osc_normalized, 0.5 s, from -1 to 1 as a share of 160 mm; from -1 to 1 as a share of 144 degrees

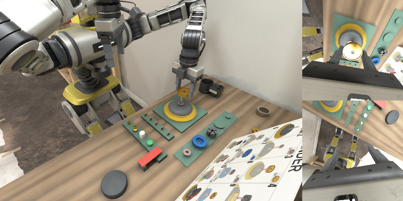R 229 -52 1072, 0 0 -100, 50 -87 0, 92. L 403 132 904, 0 0 -100, 99 -15 0, 56. Base. Camera 639 -371 1289, -50 60 -63, 78 63 -1

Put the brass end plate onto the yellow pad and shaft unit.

[0.000, 0.000, 0.000, 0.000, 0.000, 0.000, -0.67, -0.036, -0.009, -0.012, 0.000, -0.002, -0.009, 0.06, 0.000, 0.000, 0.000]
